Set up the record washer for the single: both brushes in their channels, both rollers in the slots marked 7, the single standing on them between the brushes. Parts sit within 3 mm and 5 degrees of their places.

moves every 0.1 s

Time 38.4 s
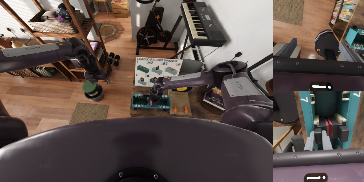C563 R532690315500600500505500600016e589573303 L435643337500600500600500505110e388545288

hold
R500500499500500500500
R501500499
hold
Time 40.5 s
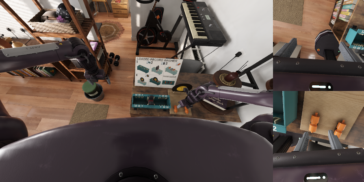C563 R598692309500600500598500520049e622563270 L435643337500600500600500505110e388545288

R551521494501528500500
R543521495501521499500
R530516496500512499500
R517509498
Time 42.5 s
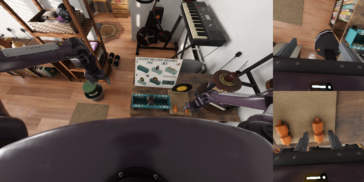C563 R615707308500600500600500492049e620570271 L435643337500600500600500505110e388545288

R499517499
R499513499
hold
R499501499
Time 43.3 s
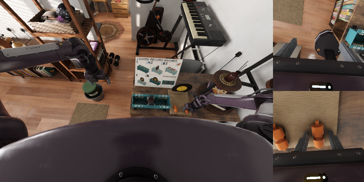C563 R615712307500600501600500492049e617574273 L435643337500600500600500505110e388545288

hold
hold
R499499499500500500460
hold
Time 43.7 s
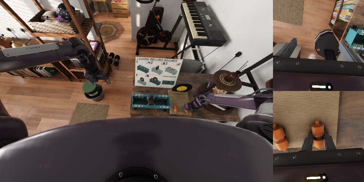C563 R615712307500600500600500492027e617574273 L435643337500600500600500505110e388545288

hold
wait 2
R498493499
R496485500
R488474502
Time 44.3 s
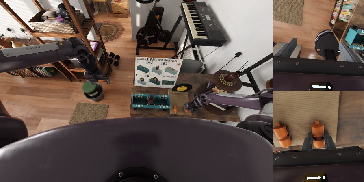C563 R614709307500600500600500492027e618572272 L435643337500600500600500505110e388545288

R479465504
R469459506
R462457508
R456461509500499500500
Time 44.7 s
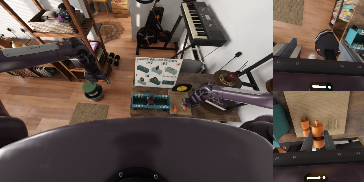C563 R600690311500600501600500492027e623563268 L435643337500600500600500505110e388545288

R451468511
R446477512499498500500e489501524
R443485512e483506532
R442492513500499500500e478510535
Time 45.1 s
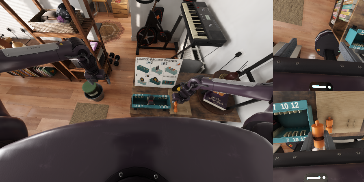C563 R576682317500600500600500494027e619563276 L435643337500600500600500505110e388545288

R443497512500499500500
R447499510
R455500508
R468499506
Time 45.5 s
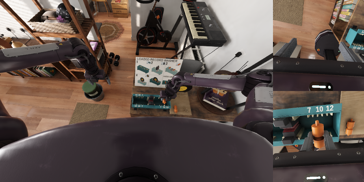C563 R555682321500600500600500495027e609569289 L435643337500600500600500505110e388545287

R481499503
R492499501
hold
hold
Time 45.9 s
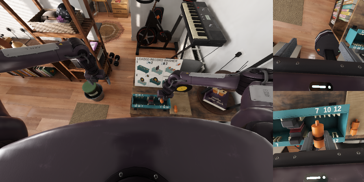C563 R552681322500600500600500495027e606570292 L435643337500600500600500505110e388545287

hold
hold
hold
R501500499
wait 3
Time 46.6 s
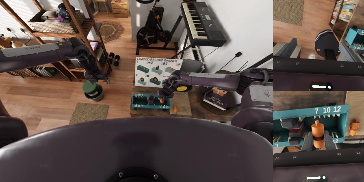C563 R552682322500600500600500495027e606570291 L435643337500600500600500505110e388545288

R500506499
R500514499
R500520498
R500522498
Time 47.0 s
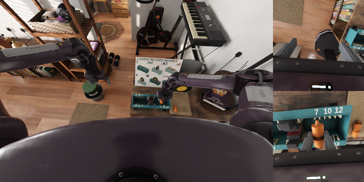C563 R552687322500600500600500495027e604573292 L435643337500600500600500505110e388545288

R500517499
R500511499
R500507499
R500507499
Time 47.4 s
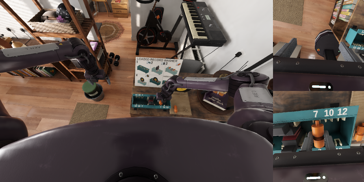C563 R552693322500600500600500495027e602576292 L435643337500600500600500505110e388545287

R499508499
R500509499
R500509499
R500508499
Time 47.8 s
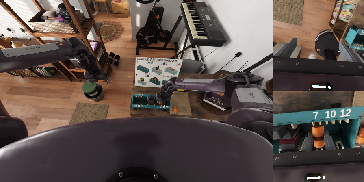C563 R552697322500600500600500495027e600578293 L435643337500600500600500505110e388545288

R500504499
hold
hold
R500499499500499500517
hold
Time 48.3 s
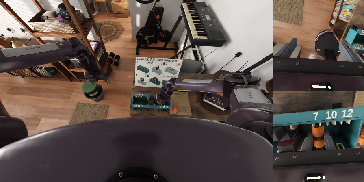C563 R552699322500600500600500496027e600579293 L435643337500600500600500505110e388545288

hold
hold
hold
hold
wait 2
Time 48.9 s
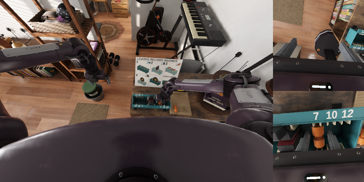C563 R552699322500600500600500496044e600579293 L435643337500600500600500505110e388545288

R501492499
R501483499e505489502
R504468498
R512457495500501499506
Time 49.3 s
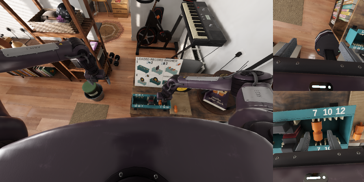C563 R553688322500600500600500496044e603574292 L435643337500600500600500505110e388545287

R527457490
R543465484500501500500
R555481481
R559498480500502500500
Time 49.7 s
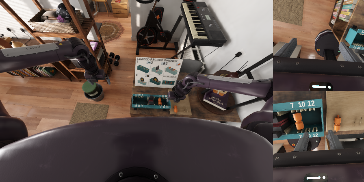C563 R572676315500600501600500494050e618563279 L435643337500600500600500505110e388545288

R554519481
R545535485500502500500
R530545489e495513504
R516546494
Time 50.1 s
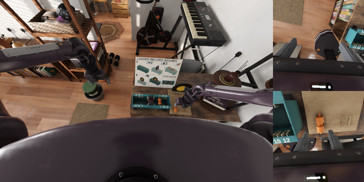C563 R589693310500600500600500492050e621565272 L435643337500600500600500505110e387545288

R506535498500500500500
R501521498
R499508498
hold
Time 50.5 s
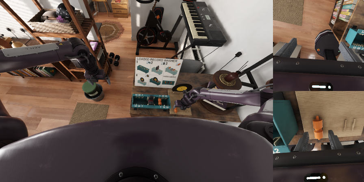C563 R590701309500600500600500492050e618570275 L435643337500600500600500505110e388545288

R500499499
hold
R499500500
R499505500
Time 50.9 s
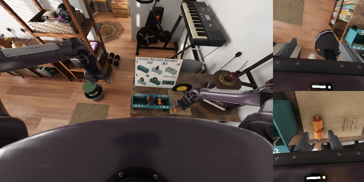C563 R590702310500600500600500492050e618570275 L435643337500600500600500505110e388545288

R499511499
R499517498
R500519498
R499517499
